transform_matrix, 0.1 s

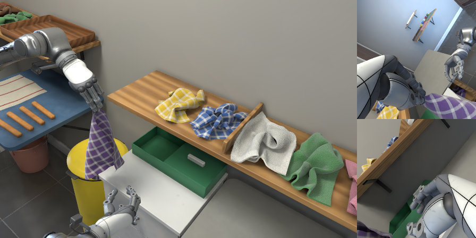R 542 -94 910, 64 76 -14, 76 -64 0, 26, tips 15 30 134, 26 71 135, 7 72 135, -11 43 71. L 590 76 1131, 30 -29 -91, 18 95 -24, 0, tips 18 -46 135, 26 -56 136, 7 -51 135, -11 -46 60. Base. Camera 211 -571 1637, 62 51 -60, 67 -74 7
right matrix: 0.088 0.764 0.639 0.542 0.108 -0.645 0.757 -0.094 0.990 0.002 -0.139 0.910; gripper: 0.026; thumb: 0.015 0.030 0.134; index: 0.026 0.071 0.135; middle: 0.007 0.072 0.135; ring: -0.011 0.043 0.071
left matrix: -0.937 0.180 0.301 0.590 0.091 0.953 -0.288 0.076 -0.339 -0.242 -0.909 1.131; gripper: 0.000; thumb: 0.018 -0.046 0.135; index: 0.026 -0.056 0.136; middle: 0.007 -0.051 0.135; ring: -0.011 -0.046 0.060
base: 0.000 0.000 0.000

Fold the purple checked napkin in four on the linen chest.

right matrix: 0.088 0.765 0.639 0.541 0.108 -0.645 0.757 -0.095 0.990 0.002 -0.139 0.910; gripper: 0.025; middle: 0.007 0.071 0.135
left matrix: -0.936 0.180 0.301 0.590 0.091 0.953 -0.288 0.074 -0.339 -0.243 -0.909 1.131; thumb: 0.021 -0.069 0.125; index: 0.022 -0.044 0.131; middle: 0.005 -0.041 0.130
